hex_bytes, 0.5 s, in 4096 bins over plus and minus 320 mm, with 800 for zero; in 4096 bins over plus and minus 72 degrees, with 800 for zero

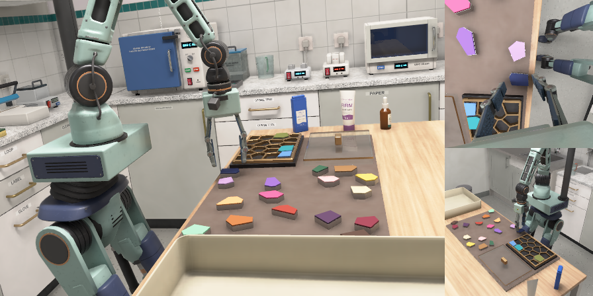R -29 378 1235, 1 100 1, -100 1 -6, 69. Base. Camera 447, -3 27 96, 99 12 0

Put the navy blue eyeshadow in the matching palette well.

8048068868028077FF7FA800800800
